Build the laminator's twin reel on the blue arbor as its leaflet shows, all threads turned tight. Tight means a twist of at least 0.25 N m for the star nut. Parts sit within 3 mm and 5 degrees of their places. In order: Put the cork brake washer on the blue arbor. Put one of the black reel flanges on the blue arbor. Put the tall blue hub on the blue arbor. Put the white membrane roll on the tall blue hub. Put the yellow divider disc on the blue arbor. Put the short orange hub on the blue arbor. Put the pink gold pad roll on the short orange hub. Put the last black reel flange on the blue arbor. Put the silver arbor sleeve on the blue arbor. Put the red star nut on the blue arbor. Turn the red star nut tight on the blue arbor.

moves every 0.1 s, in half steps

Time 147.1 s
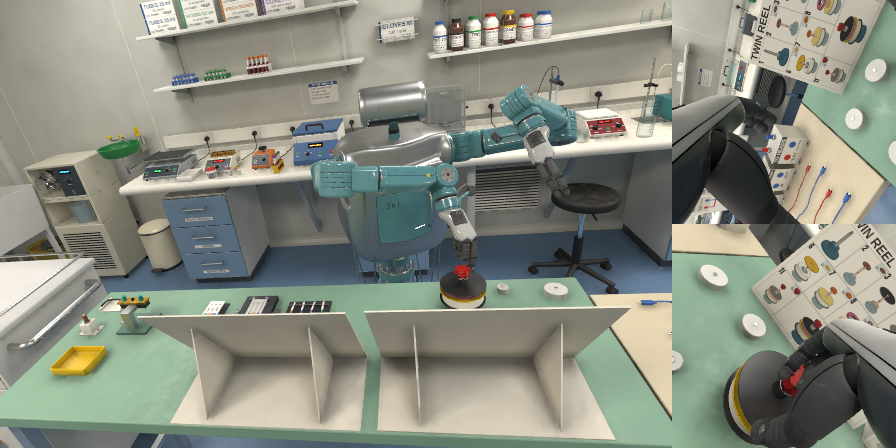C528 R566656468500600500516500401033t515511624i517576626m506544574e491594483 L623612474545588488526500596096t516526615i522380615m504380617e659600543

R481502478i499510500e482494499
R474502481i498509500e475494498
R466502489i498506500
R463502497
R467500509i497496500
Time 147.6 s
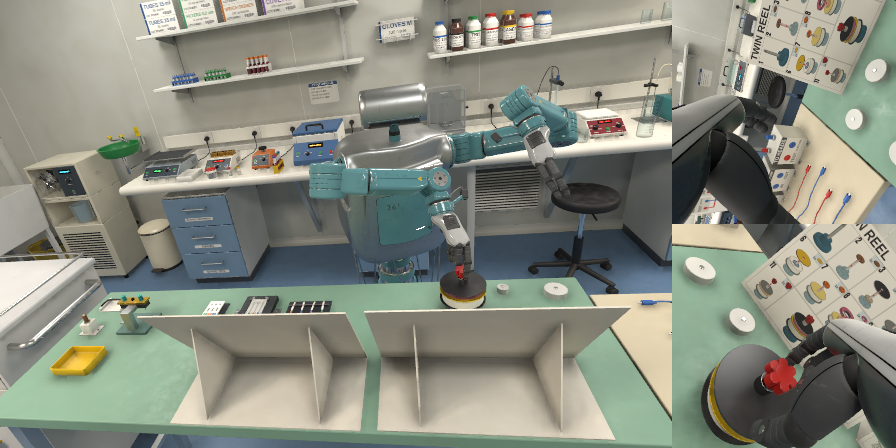C528 R561657465500600500516500401041t515511624i517591625m506544574e485593482 L623612473545588488526500596096t516526615i522380615m504380617e659600543

R474500516i497493500
R486502522i498490500
R495502527i499488500
R506500528i501488500
R519500527i503487500
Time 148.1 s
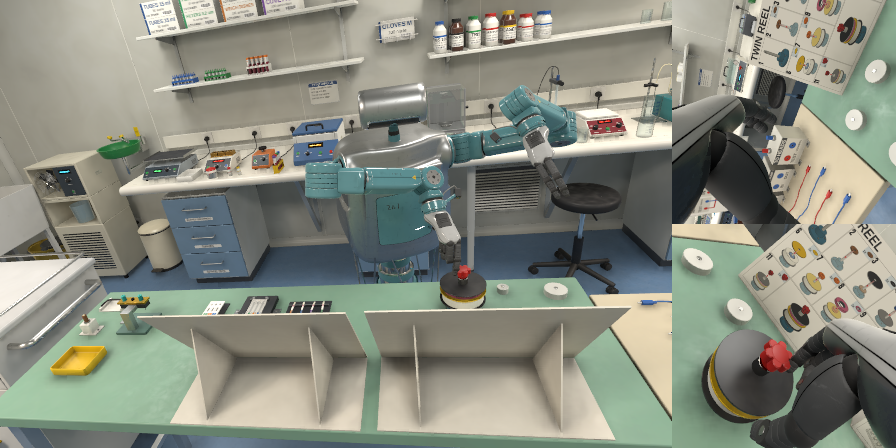C528 R557657470499600500513500401040t515511624i512588625m506544574e482593483 L622612473546588488526500596096t516526615i522380615m504380617e659600543

R532500521i503486500
R542502516i503488500
R545504506i503495500
R533504491i502502501
R519502484i502505501
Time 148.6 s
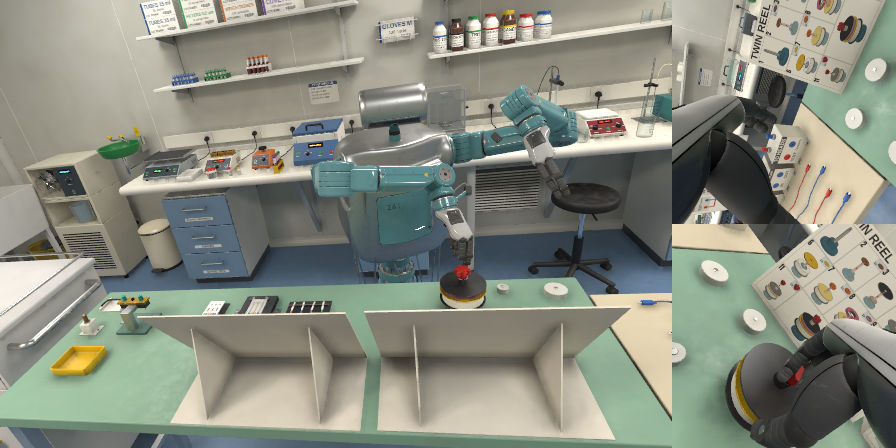C528 R565657472500600500515500401031t515511624i516571624m506544574e490593483 L623612474545588488526500597096t516526615i522380615m504380617e659600543

R510502480i500508501
R500502476i500510501e496500500
R491502476i499510501e487496500
R479502479i499510500
R470502483i498508500
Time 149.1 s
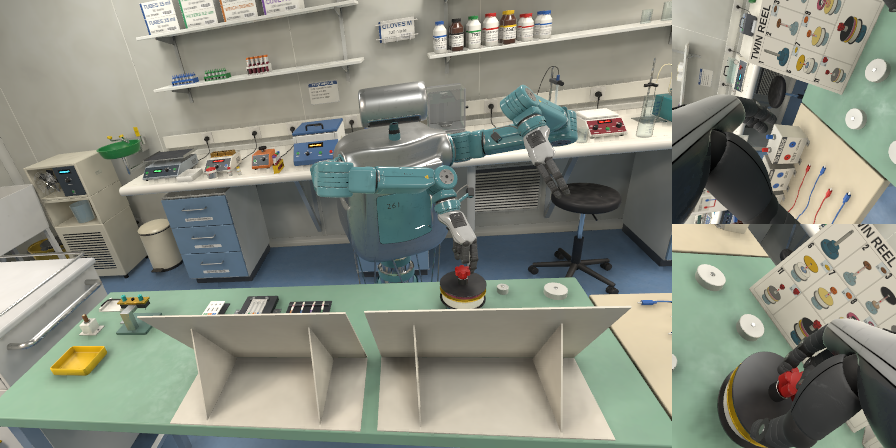C528 R565657467500600500516500401037t515512624i518583626m506544574e489594483 L623612474545588488526500596096t516526615i522380615m504380617e659600543

R462502489i497506499
R460502499i496501499
R467502511i497495500
R478500519i497492500
R489500523i498490501
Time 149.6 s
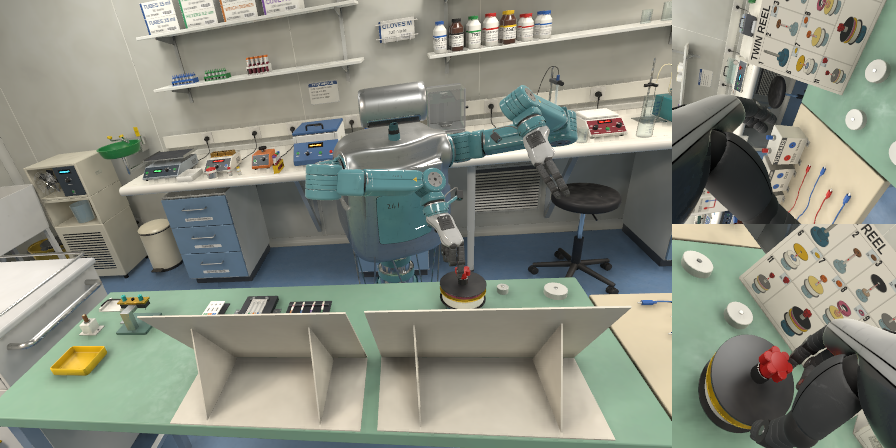C528 R557657467500600500515500401041t515511624i513592624m506544574e482594482 L622612473545588488526500596096t516526615i522380615m504380617e659600543

R499500527i500488501
R510500526i501487501
R523500527i503486500
R534500522i503484500
R545502517i504483500e535496504
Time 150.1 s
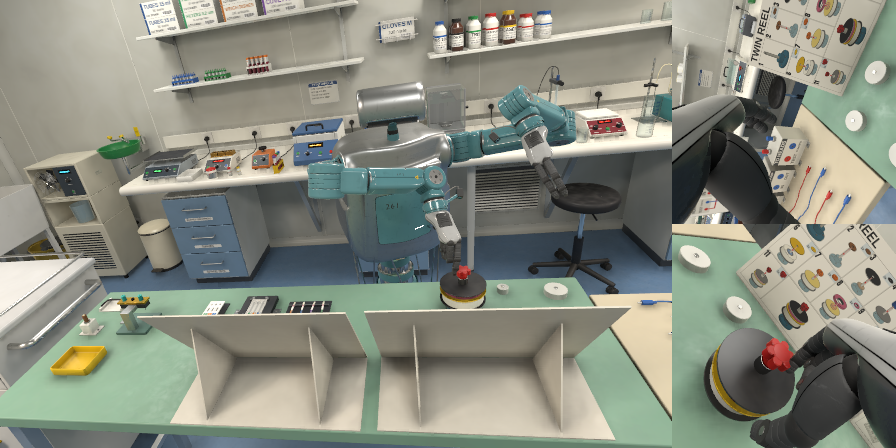C528 R557657470499600499510500400040t515511624i512588625m506544574e485593483 L621612473546588488527500596096t516526615i522380615m504380617e658600543

R553502511i504483500
R562502505i505483500
R564504477i504495500
R531506453i502503501
R488500450i499510501
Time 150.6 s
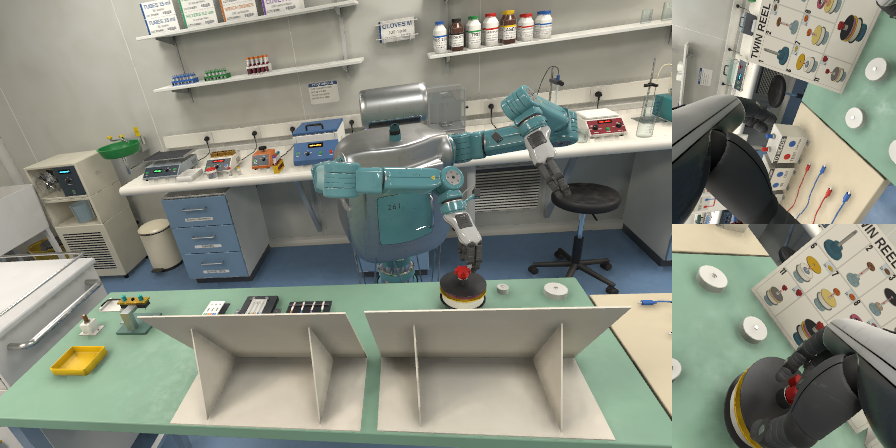C528 R569658467499600500514501401031t515511624i517571625m506544574e493594483 L623613474545588488526500597096t516526615i522380615m504380617e659600543

R462498456i498511500
R469500470i498509500
R488500484
hold
hold
hold
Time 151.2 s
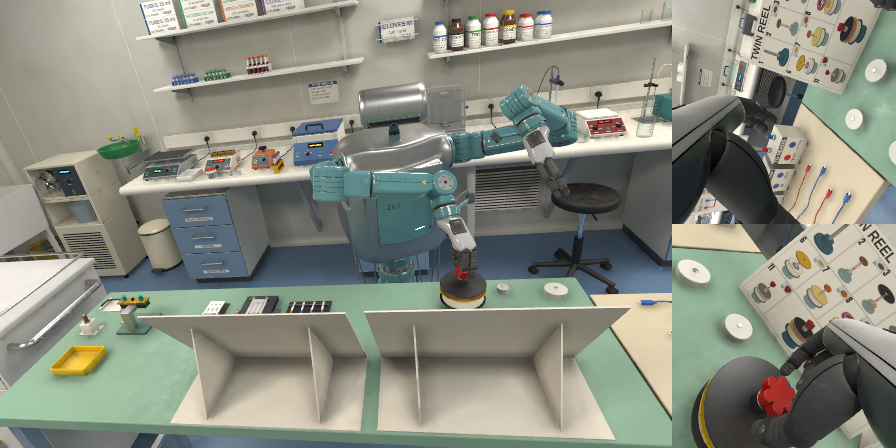C528 R563657460500600500515500401036t515512624i515582625m506544574e487596482 L623612474545588488526500596096t516526615i522380615m504380617e659600543

R500500500500486500500
R500500500500468500500e471500498
R499500498500434500500
R500500500500406500500e430514497
R498500501500400500500e434514500
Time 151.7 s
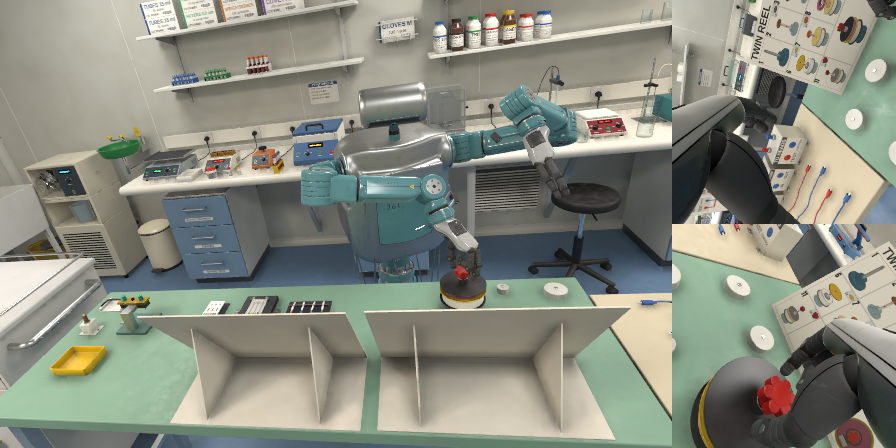C528 R563657460499600500547501412036t515512624i515582625m506544574e477597481 L623612474545588488526500596096t516526615i522380615m504380617e659600543

R499500498501406497500e450514501
R500500500501412497500
R499500498501414497500
R501500497500416500500t500503500i500499500e498564490
R501500497500410500500t500502500e523588487
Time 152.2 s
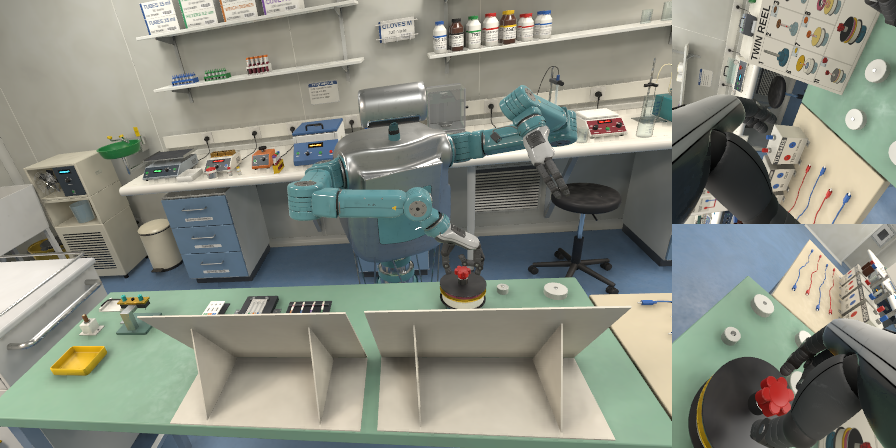C528 R563657459500600500598500482036t515512624i515582625m506544574e470606480 L622612474545588488526500596096t516526615i522380615m504380617e659600543

R500500500500402500500t500507500i500494500m500500499e550590490
R498502501500418500500t500503500i500496500m500499500
R501502502500458500500t501506500i501494500m500500499
R501500502500488500500t501500500i500499500m500500501
Rt500499500
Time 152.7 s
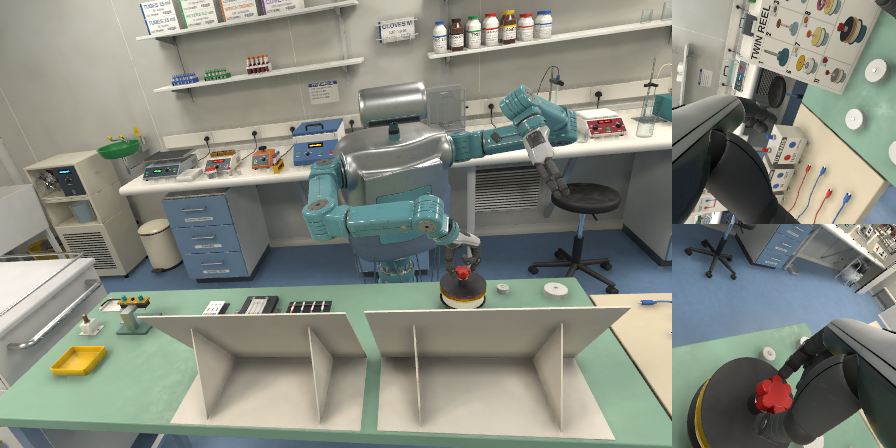C528 R563657460500600500594500535027t515518624i516576625m506543574e478618479 L623612474545588488526500596096t516526615i522380615m504380617e659600543

Rt500503500i500496500
Ri500495500
hold
Rt500504500i500495500
Rt500504500i500495500
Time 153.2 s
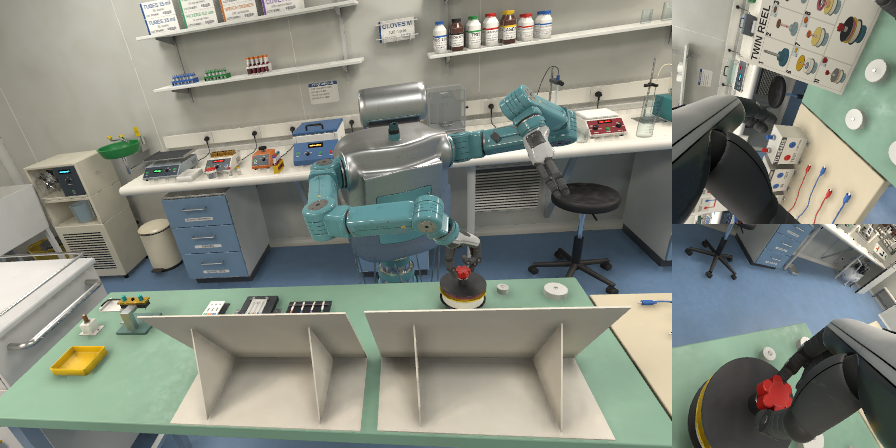C528 R563657460500600500594500535021t516521624i516571625m506544575e478618479 L622612474545588488526500596096t516526615i522380615m504380617e659600543

hold
Rt500499500i500495500
Ri500495500
Rt500505499i500496499m500500499
Rt500509499i500493498m500500497
Ri501494498
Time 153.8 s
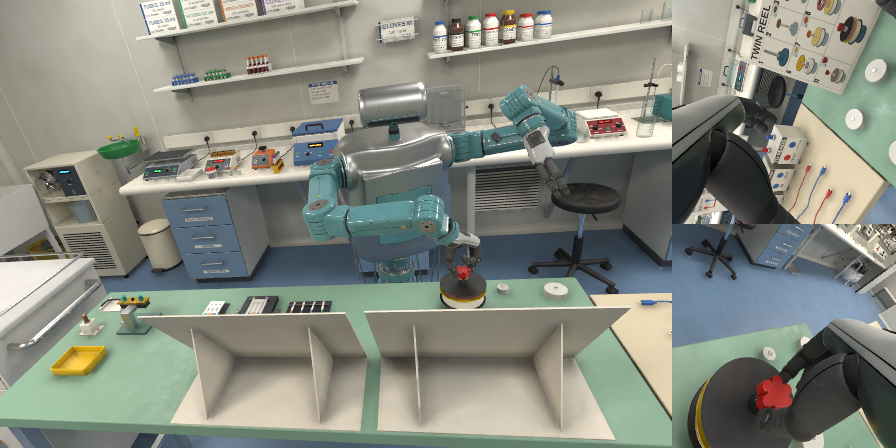C528 R563657460500600500594500535017t515523624i515566625m506544573e478618479 L623612474545588488526500596096t516526615i522380615m504380617e659600543

Rt500509499i501492498m500500497
Rm500500497
Rm500500497
Ri501491498m500500497
R500500500500502500500m500500497
R500500500500520500500m500500497
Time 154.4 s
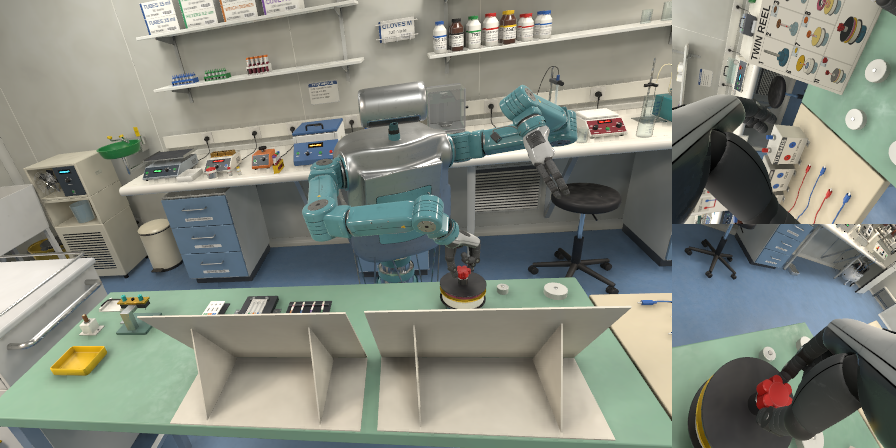C528 R563657460500600500594500534017t515523625i515566625m507544568e478618479 L623612474545588488526500596096t516526615i522380615m504380617e659600543

R500500500500538500500t501509498m500500497
R499500498500548500500
R499500498500548500500i501492498m500500497
R500500500500548500500
R500500500499550498500t502508499i501493498m500501498
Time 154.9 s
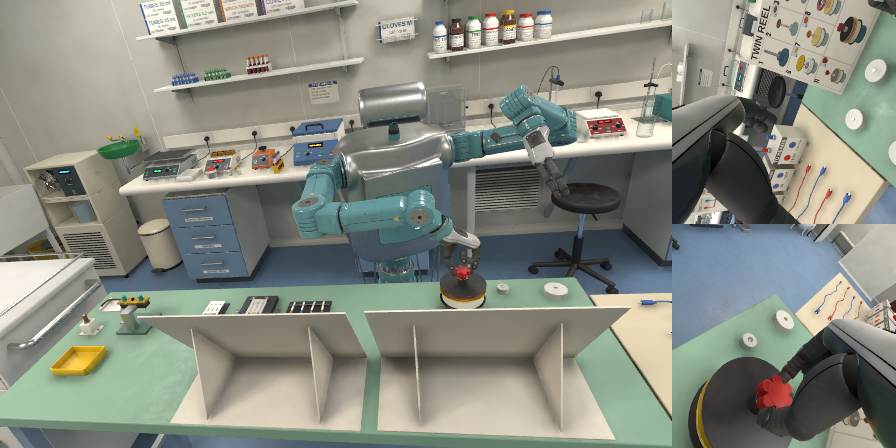C528 R563657459500600500600500495016t515524624i516566625m507544564e471615479 L623612474545588488526500596096t516526615i522380615m504380617e659600543

R500500500499550498500e486474502
R500500500500548500500
R500500500500548500500
R500500500500550500500
R501500502500550500500
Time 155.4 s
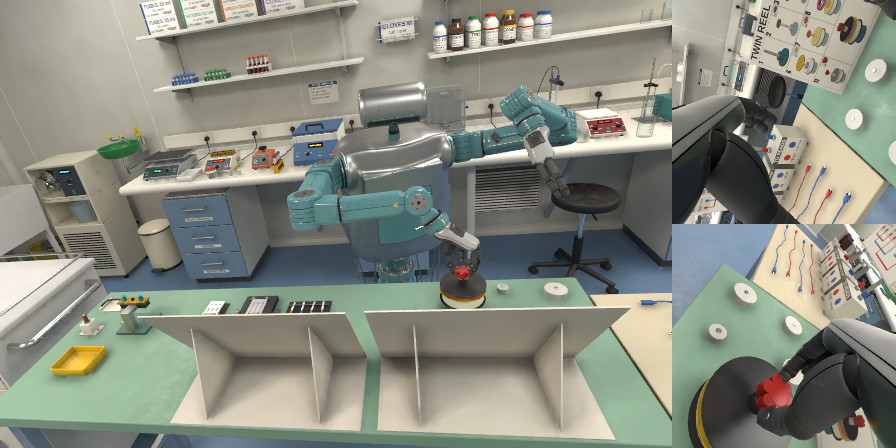C528 R563657459500600500590500457017t515524625i516566625m507545563e469610480 L623612474545588488526500596096t516526615i522380615m504380617e659600543

R503500501500548500500t502508498i501491498
R503500501502548499500t502509498i501490498
R501500502500550500500t502511497i501488497e522484499
R501500502500550500500t503513497i502487497
R501500502500550500500t503515497i502486496
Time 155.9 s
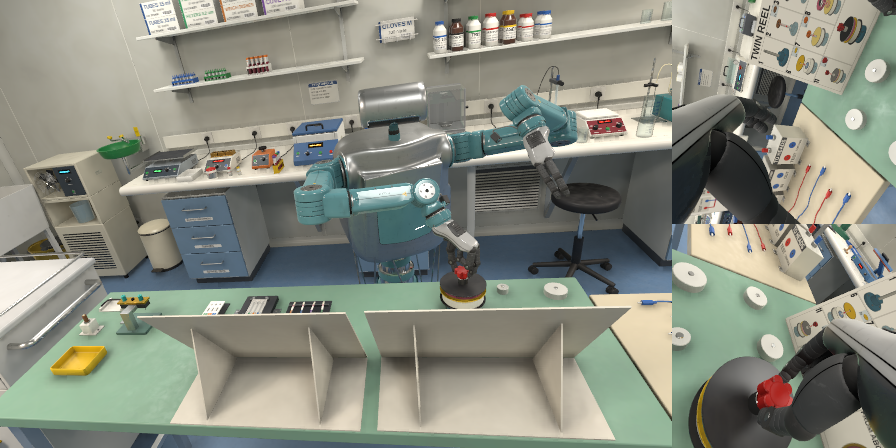C528 R563657459500600500559500419016t514524624i515566625m507545563e474607480 L622612473545588488526500596096t516526615i522380615m504380617e659600543

R501498502500548500500t503516496i502484495
R503498501500546500500t503517496
R503500501500530500500
hold
hold
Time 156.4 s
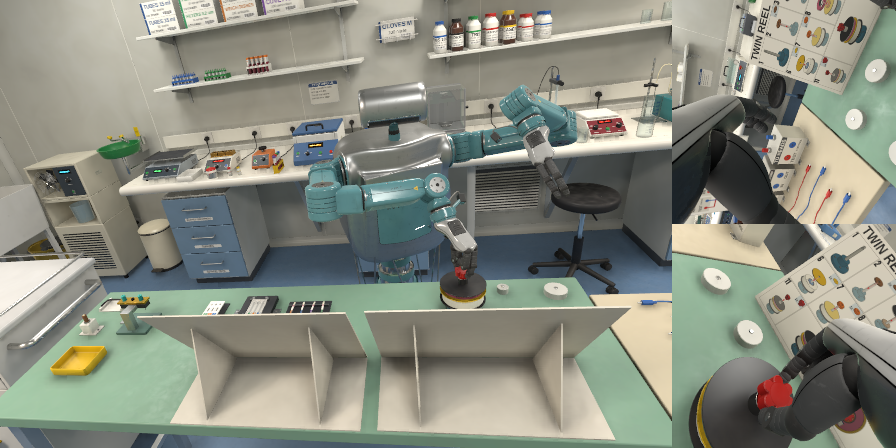C528 R563657459500600499532499405016t514524624i515566625m507545563e481606480 L622612474546588488526500596096t516526615i522380615m504380617e659600543

hold
R501498502500516500500
R501498502500534500500e532490503
R503498501500542500500
R503498501500542500500
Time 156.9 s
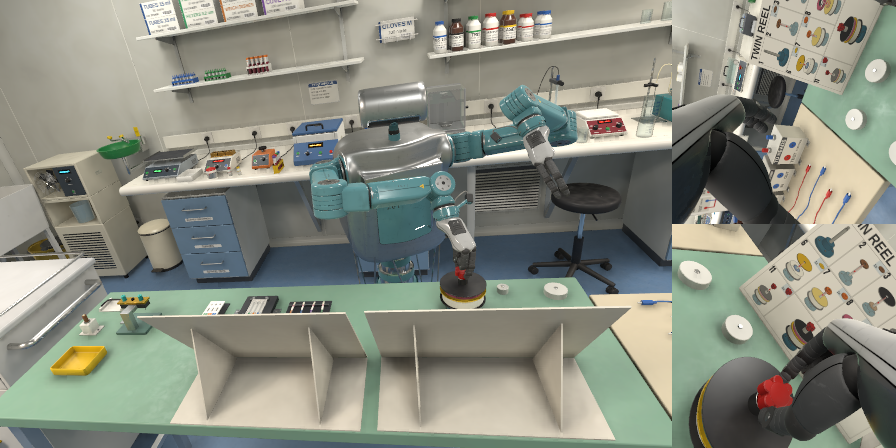C528 R563657459500600499514499401016t514524624i515566625m507545563e486605480 L622612473546588488526500596096t516526615i522380615m504380617e659600543

R501498502500542500500
R503498503502542499500
R503498503502544499500
R503498503500540500500e541498508
R503498503500526500500
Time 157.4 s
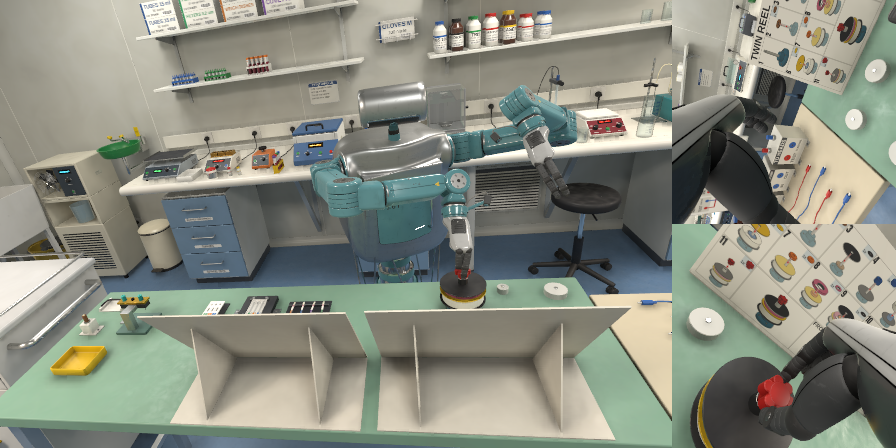C528 R563657459500600500476500403016t514525624i515566625m507545563e496605481 L622612473546588488526500596096t516526615i522380615m504380617e659600543

Rt505516496
hold
hold
hold
R503498501500516500500e518492505
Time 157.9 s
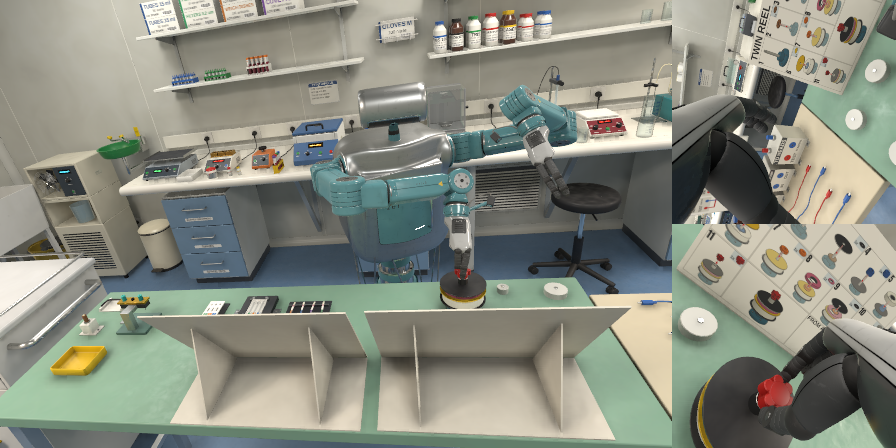C528 R563657459500600500472500404015t514525624i515566625m507545563e497605482 L622612473546588488526500596096t516526615i522380615m504380617e659600543

R503498501500532500500e532480512
R503498503501540502500e538478516
R503498503500540500500
R503498501502540499500e536498512
R503498501502540499500
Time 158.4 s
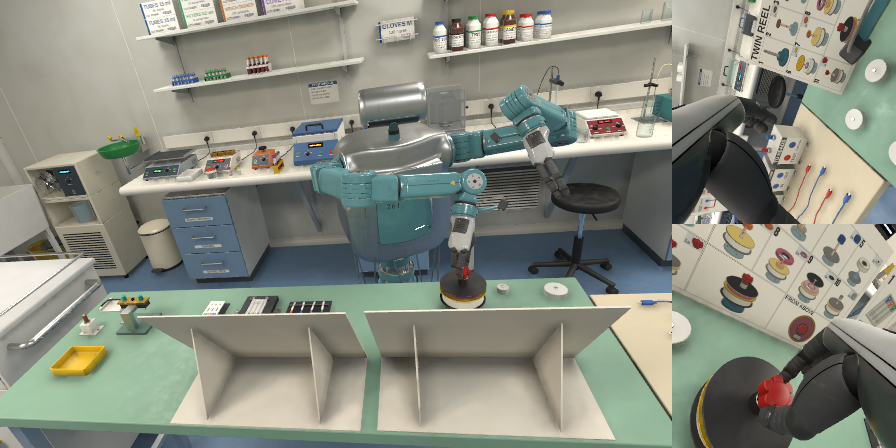C528 R563657459500600500443500418015t514525624i515567625m507545563e505602485 L622612473546588488526500596096t516526615i522380615m504380617e659600543

R503498501500540500500
R503498503500538500500
R503498503500526500500
hold
hold
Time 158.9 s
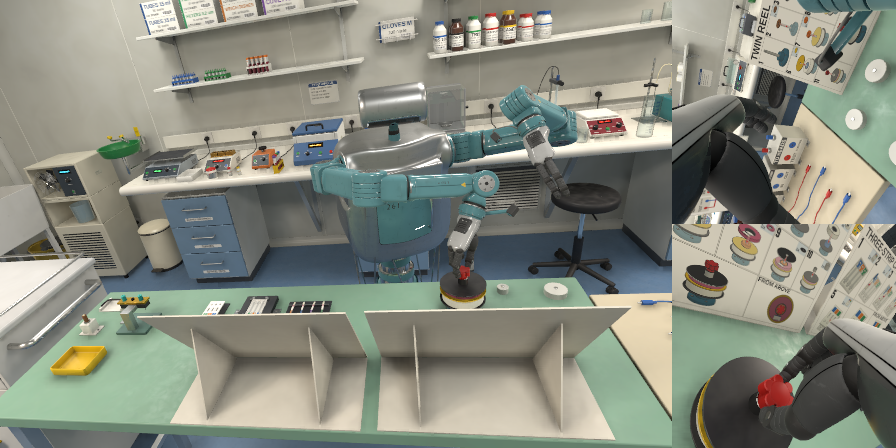C528 R563657459500600499424499435015t514526624i515567625m507545563e511604487 L622612473546588488526500596096t516526615i522380615m504380617e659600543

R500500500500500500500
hold
hold
hold
R500500500500500500500
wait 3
Rt505515496i502485495
Rt503507498i501493498
Rt500499500i500501500
hold
Rt500499500i500502500
Rt500498500i500502500
Rt500497500i500503500
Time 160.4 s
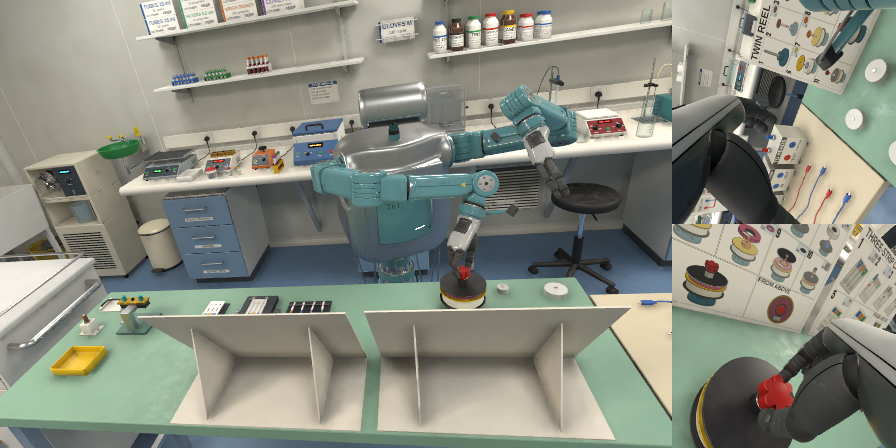C528 R563658459500600499424499435020t514523624i515570625m507545563e511604487 L623612474545588488526500596096t516526615i522380615m504380617e659600543

Rt501492500i500508500m500499505
Rt501495500i500506500m500500506
Rm500500506
Rm500500506
Rm500499505
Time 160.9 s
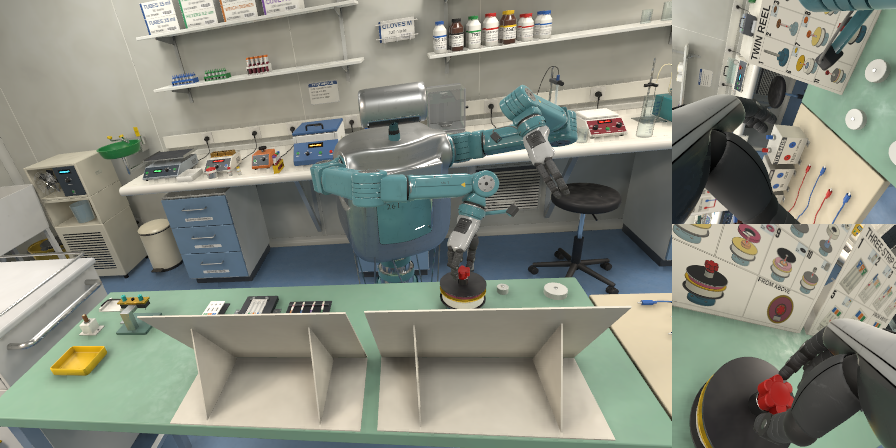C528 R563658459500600499424499435028t515517624i515576625m507544571e511604487 L623612474545588488526500596096t516526615i522380615m504380617e659600543

hold
Rm500500502
hold
hold
Rt500497500i500504500
Rt500495500i500505500
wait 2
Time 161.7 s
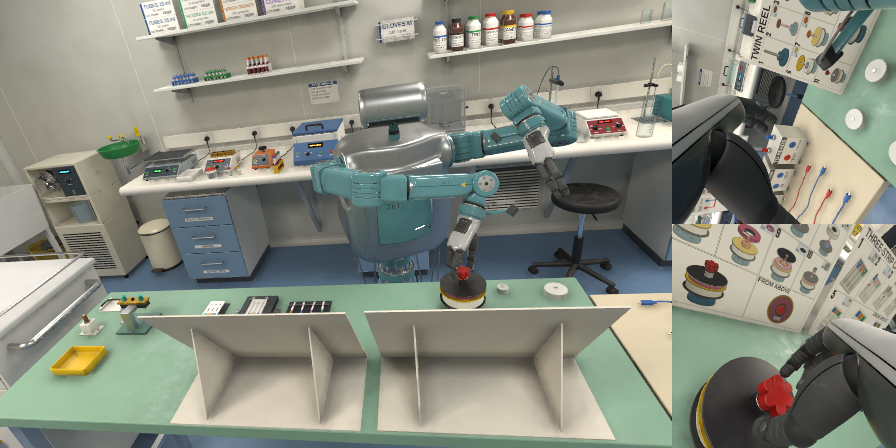C528 R563658459500600499424499435034t514513624i515581625m507544574e511604487 L623612474545588488526500596096t516526615i522380615m504380617e659600543

hold
Rt501500500
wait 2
R503498501502486499500
R505496502504468498500
R505496502502436499500e451464490
R503500501502408499500
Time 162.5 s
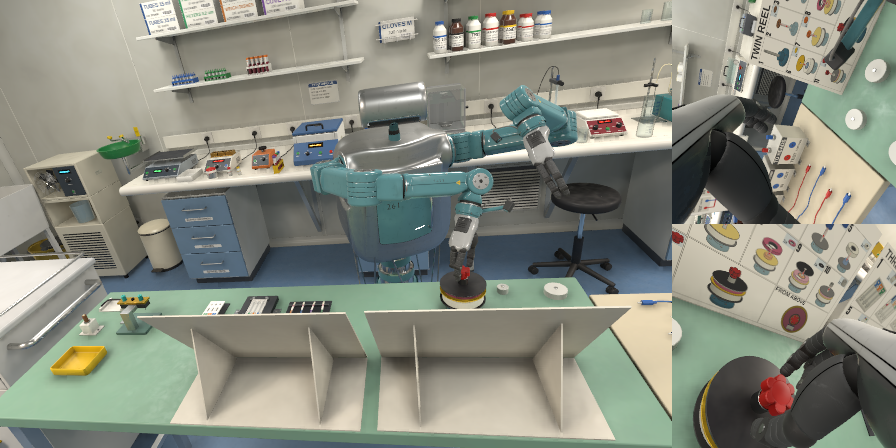C528 R564657460500600500442500419035t515513624i515581625m507544574e506601485 L623612473545588488526500596096t516526615i522380615m504380617e659600543

R498500501502394499500
R498500501501390497500
R500500500499388498500
R500500500499390498500e401512491
R500500500502390499500
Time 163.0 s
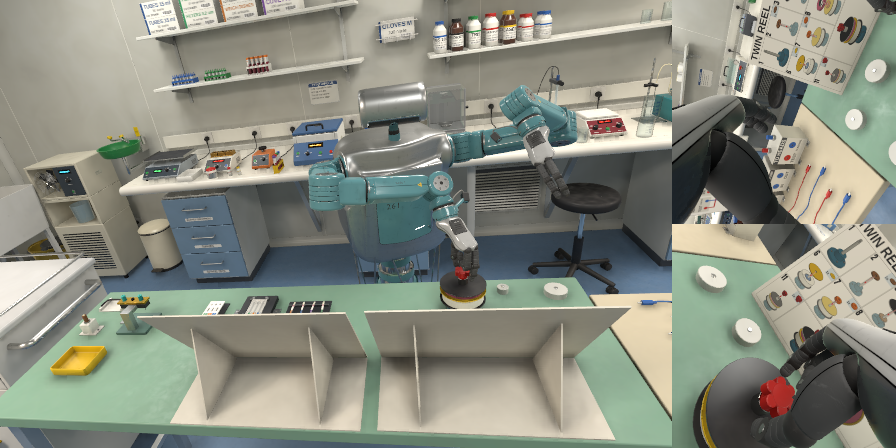C528 R564657460500600500536500407035t515513624i515581625m507544574e481600481 L622612474545588488526500596096t516526615i522380615m504380617e659600543

R499500498502390499500t500503500i500497500
R499500498501398497500t500504500
R499500498501408497500t500509499i501491499m500500498
R501500497501430497500t500501500i501499500m499500500e488522499
R501500497501464497500t500506500i501493500m500500499
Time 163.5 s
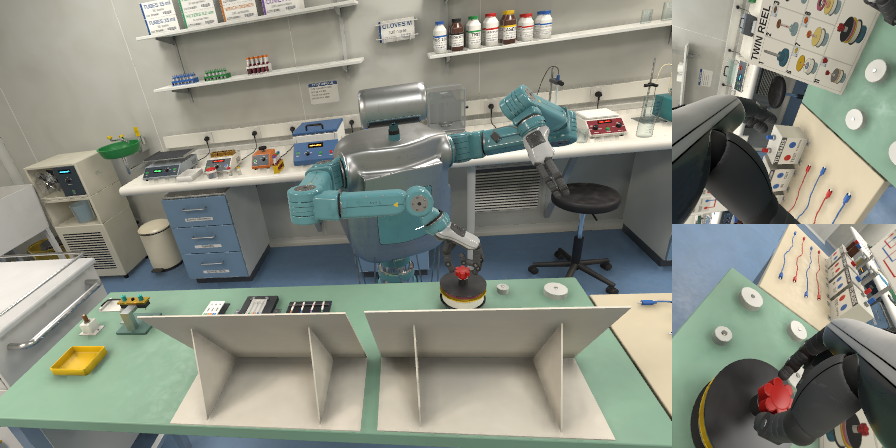C528 R563657460500600501592501462026t515518624i515575625m507544573e469607480 L622612474545588488526500596096t516526615i522380615m504380617e659600543

Rt500498501i500503501m500500501
Rm500500501
R499500498t500503500i500497500
Rt500505500i500494500
R500500500
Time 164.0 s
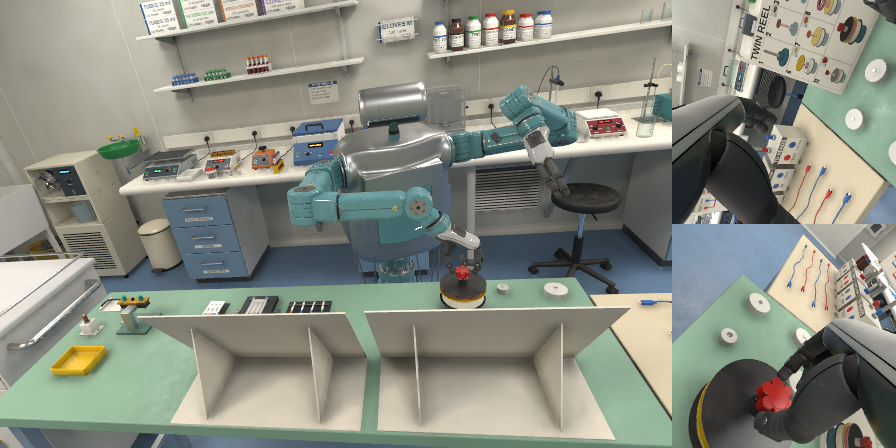C528 R563657460500600501595500470023t515520624i516573626m506544574e469607480 L623612474545588488526500596096t516526615i522380615m504380617e659600543

Rt499500500i500494500
Rt500499500i500494500
Ri499494500
hold
Rt500506499i500494498
Rt501510498i502492497m500500497
hold
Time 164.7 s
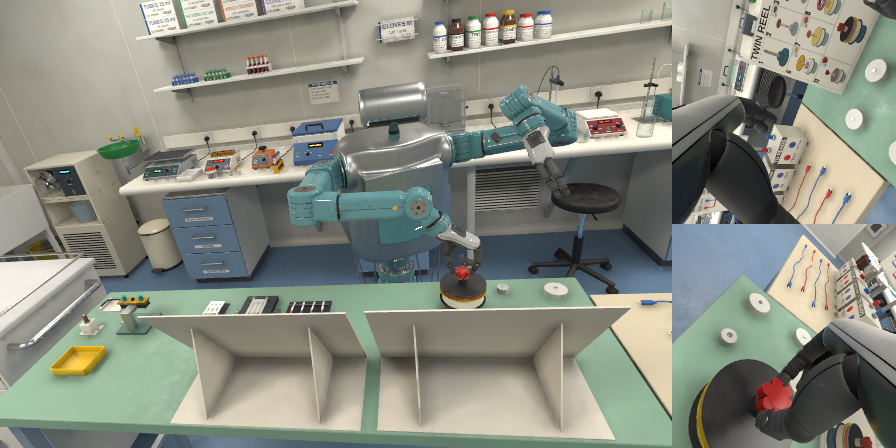C528 R564657460500600501595500470019t515521624i515566626m506544574e469607480 L623612474545588488526500596096t516526615i522380615m504380617e659600543

Rt501509499i501491498m500500497
Rm500500497
Rt501509499m500500497
Ri502490498m500500497
Rt501510498m500500497
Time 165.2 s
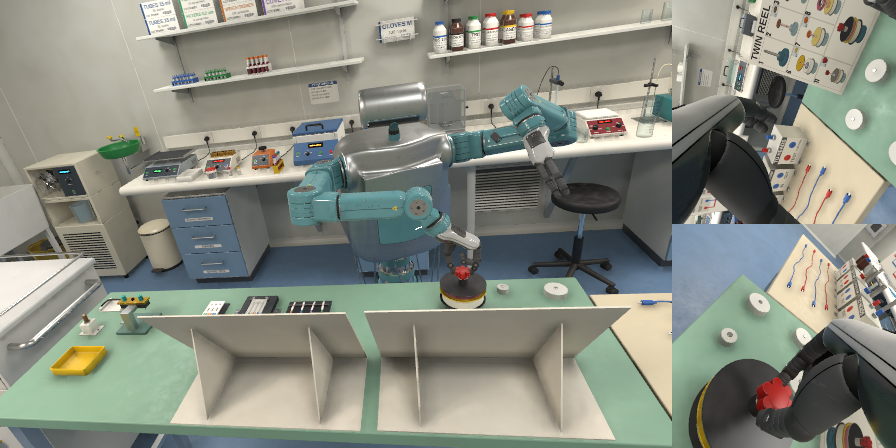C528 R563657460500600501595500470018t515522624i515565626m506544569e469607480 L622612474545588488526500596096t516526615i522380615m504380617e659600543

R500500500500504500500i502489497m500500497
R500500500500520500500t501511498m500500497
R501500502500536500500m500500497
R501500502500546500500i501489497m500500497
R500500500500548500500t504512498i501488497m500501498
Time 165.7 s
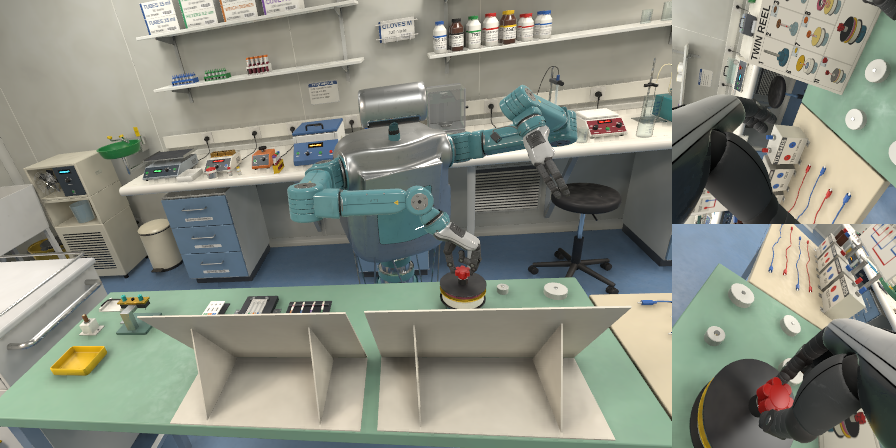C528 R563657460500600501589500454017t512522624i516565626m506544564e470605480 L622612474545588488526500596096t516526615i522380615m504380617e659600543

R500500500498548501500t506514497i502486496
R500500500498548501500t507516497i502485495e522480501
R500500500500550500500t507518496i502483494
R501498502501550502500
R501498502501550502500t508518496
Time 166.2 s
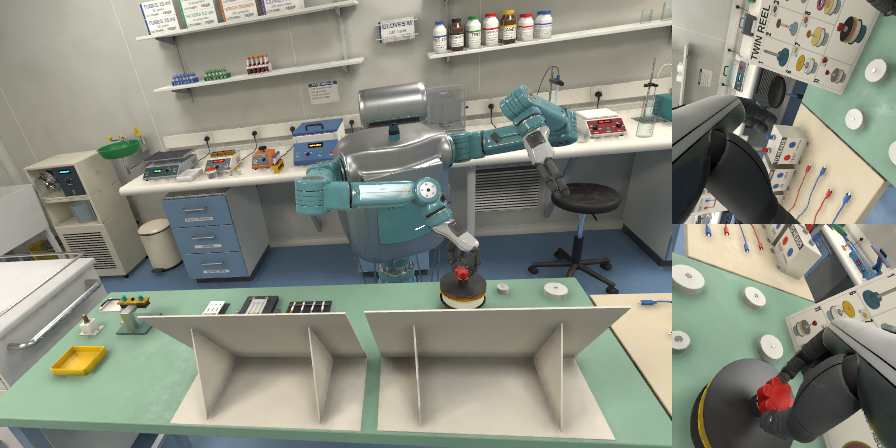C528 R563657459500600501558500418017t511523624i516565625m506545563e476601480 L623612473545588488526500596096t516526615i522380615m504380617e659600543

R501498502500546500500
R499498503500530500500
hold
Rt511517496i502483495
hold
hold
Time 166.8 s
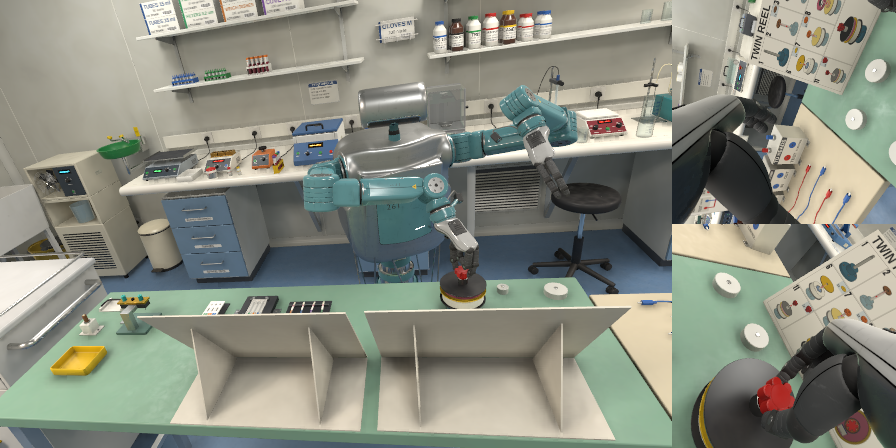C528 R563657459500600500539500408017t510523624i516565626m506545563e480600481 L623612473545588488526500596096t516526615i522380615m504380617e659600543

Rt506509499i500491498
Rt500499500i500499500
Ri500501500
Rt500498500i500501500
R500500500t501498500i500501499
Rt501497500i500502499
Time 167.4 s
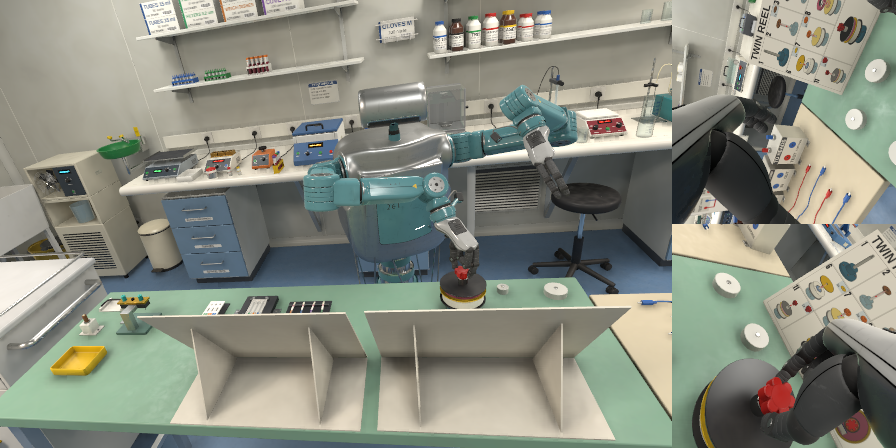C528 R564657460500600501539500408021t509521624i516568626m506545563e480600481 L623612474545588488526500596096t516526615i522380615m504380617e659600543

Rt503493500i500509499m500499504
Rt503495501i499510500m500500506
Rt504498500i499507500m500500506
Rt503501500i499501500m500500506
Rm500499505
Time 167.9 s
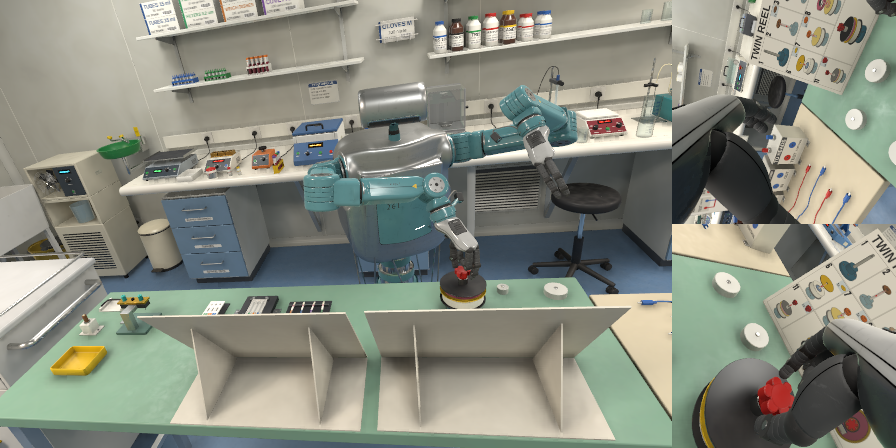C528 R563657460500600501539501408029t514517624i515577625m506544571e480600481 L623612474545588488526500596096t516526615i522380615m504380617e659600543

Ri500499500m500499504
hold
hold
R498482501m500500501
R491464500499500503500e494472507
R467446495494496511500
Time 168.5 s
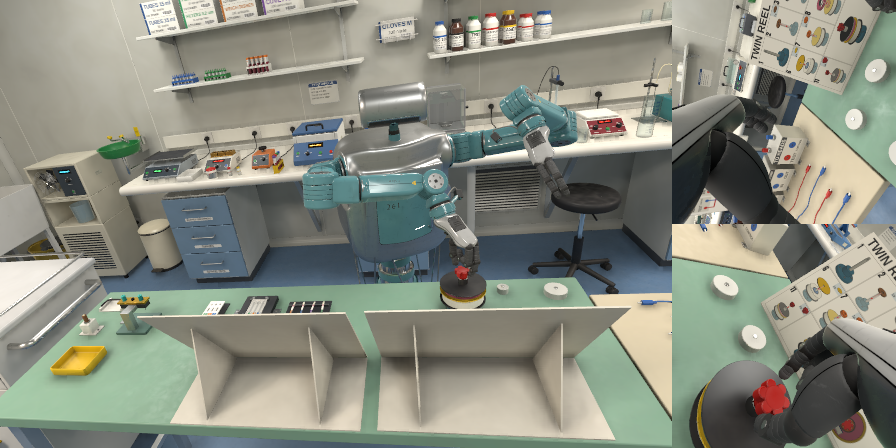C528 R563653460500600501539501408028t514517624i515576625m506543574e480597481 L623612473545588488526500596096t516526615i522380615m504380617e659600543

R439434491491492519500
R420432489488490526500
R411436488487490530500
R412438490486490531500e450456525
R416442490487490528500e451460527
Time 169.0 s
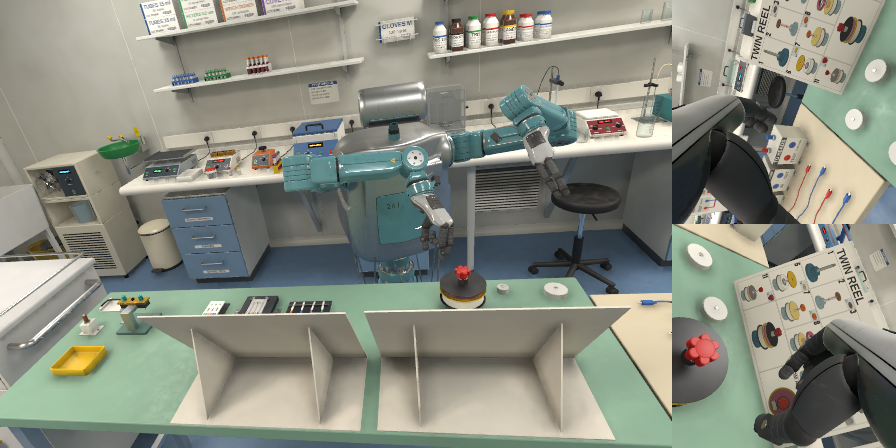C528 R542637456478597488546500411028t514517624i515577625m506543574e467586486 L623612474545588488526500596096t516526615i522380615m504380617e659600543

R432456492489492523500
R455472494493496514500
R479486497497498508500
hold
hold
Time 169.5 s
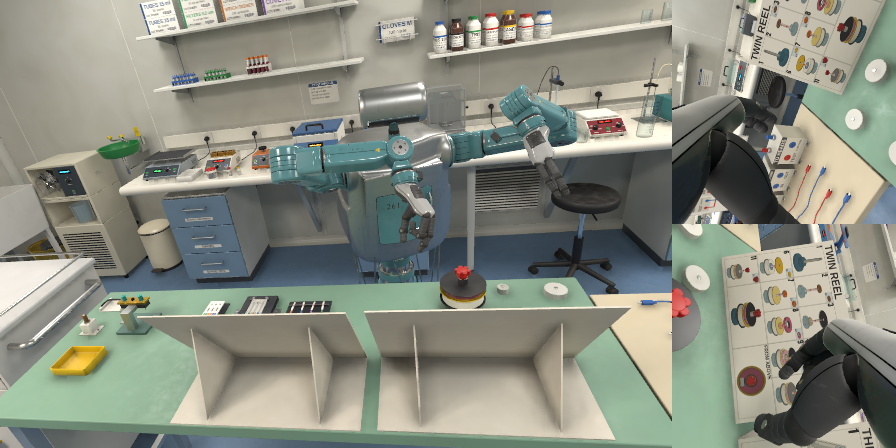C528 R531630455468593481550500414028t514517624i515577625m506543574e461582489 L623612474545588488526500596096t516526615i522380615m504380617e659600543

hold
hold
hold
hold
hold
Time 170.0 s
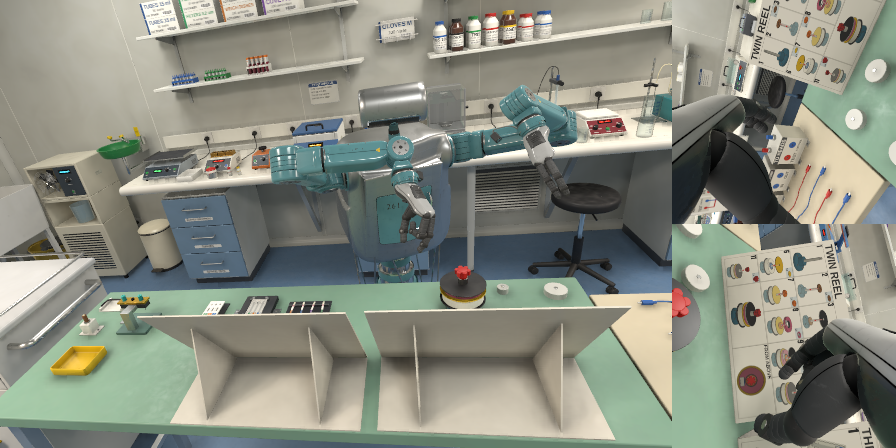C528 R531630455468593482550500413028t514517624i515577625m506543574e461582489 L623612474545588488526500596096t516526615i522380615m504380617e659600543

hold
hold
hold
hold
hold
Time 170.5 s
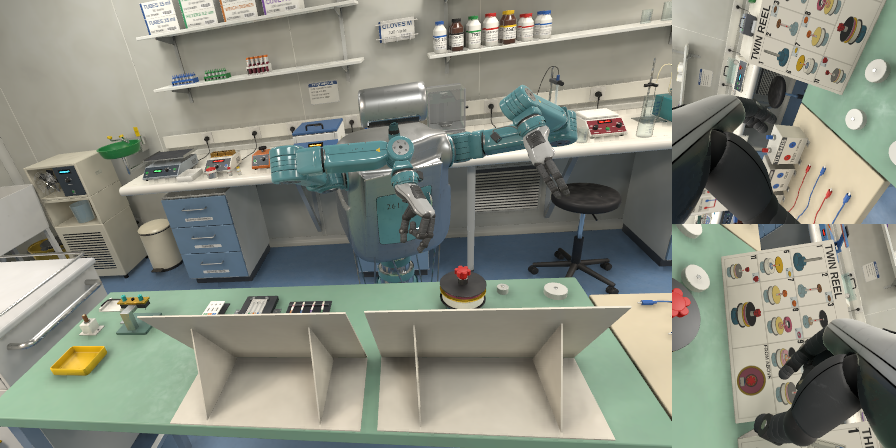C528 R531630455468593482550500413028t514517624i515577625m506543574e461582489 L622612474545588488526500596096t516526615i522380615m504380617e659600543

done
